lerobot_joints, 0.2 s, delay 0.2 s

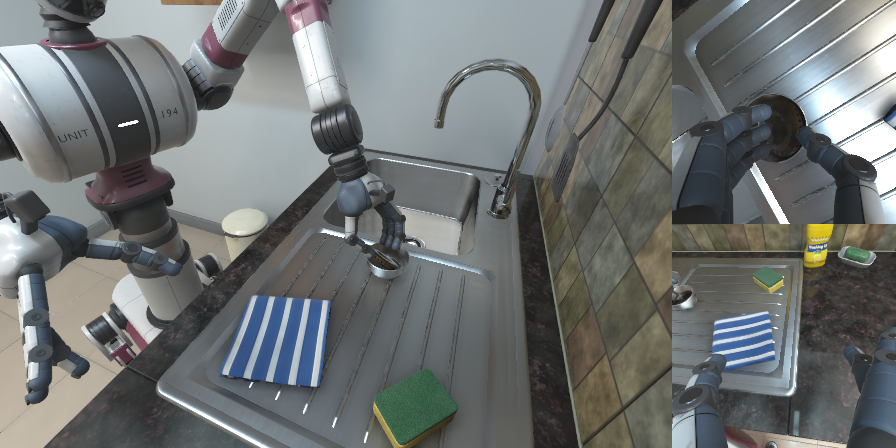R joints 123 66 65 140 51 52 -24, 518 -177 1083, 72 33 -61, 42 -91 1, 125, tips 0 -72 145, 23 98 133, 0 70 147, -23 98 133. L joints 142 9 13 106 -71 -18 134, 619 215 978, 44 2 -90, -34 -92 -19, 27, tips 0 23 145, 23 -22 146, 0 -22 146, -23 -22 146. Torso joints 215. Camera 857 -210 1375, -51 63 -58, 77 63 0
{"right_j1.pos": 122.8, "right_j2.pos": 65.9, "right_j3.pos": 65.2, "right_j4.pos": 140.4, "right_j5.pos": 50.8, "right_j6.pos": 51.6, "right_j7.pos": -23.6, "right_grip.pos": 99, "right_thumb_x.pos": 0.0, "right_thumb_y.pos": -72.0, "right_thumb_z.pos": 145.1, "right_index_x.pos": 23.0, "right_index_y.pos": 98.4, "right_index_z.pos": 132.8, "right_middle_x.pos": 0.0, "right_middle_y.pos": 70.5, "right_middle_z.pos": 146.6, "right_ring_x.pos": -23.0, "right_ring_y.pos": 98.4, "right_ring_z.pos": 132.8, "left_j1.pos": 142.0, "left_j2.pos": 9.0, "left_j3.pos": 13.0, "left_j4.pos": 105.8, "left_j5.pos": -70.8, "left_j6.pos": -17.6, "left_j7.pos": 133.8, "left_grip.pos": 22, "left_thumb_x.pos": 0.0, "left_thumb_y.pos": 23.1, "left_thumb_z.pos": 144.7, "left_index_x.pos": 23.0, "left_index_y.pos": -21.8, "left_index_z.pos": 146.3, "left_middle_x.pos": 0.0, "left_middle_y.pos": -21.8, "left_middle_z.pos": 146.3, "left_ring_x.pos": -23.0, "left_ring_y.pos": -21.9, "left_ring_z.pos": 146.3, "t1.pos": 214.9}

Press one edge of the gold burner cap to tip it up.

{"right_j1.pos": 122.9, "right_j2.pos": 65.8, "right_j3.pos": 65.3, "right_j4.pos": 140.1, "right_j5.pos": 51.5, "right_j6.pos": 51.5, "right_j7.pos": -24.0, "right_grip.pos": 98, "right_thumb_x.pos": 0.0, "right_thumb_y.pos": -71.4, "right_thumb_z.pos": 145.1, "right_index_x.pos": 23.0, "right_index_y.pos": 102.7, "right_index_z.pos": 128.6, "right_middle_x.pos": 0.0, "right_middle_y.pos": 70.5, "right_middle_z.pos": 146.3, "right_ring_x.pos": -23.0, "right_ring_y.pos": 102.7, "right_ring_z.pos": 128.6, "left_j1.pos": 142.5, "left_j2.pos": 3.6, "left_j3.pos": 9.1, "left_j4.pos": 107.0, "left_j5.pos": -75.1, "left_j6.pos": -12.2, "left_j7.pos": 139.9, "left_grip.pos": 23, "left_thumb_x.pos": 0.0, "left_thumb_y.pos": 24.3, "left_thumb_z.pos": 145.4, "left_index_x.pos": 23.0, "left_index_y.pos": -22.1, "left_index_z.pos": 146.3, "left_middle_x.pos": 0.0, "left_middle_y.pos": -22.0, "left_middle_z.pos": 146.3, "left_ring_x.pos": -23.0, "left_ring_y.pos": -22.1, "left_ring_z.pos": 146.3, "t1.pos": 214.4}
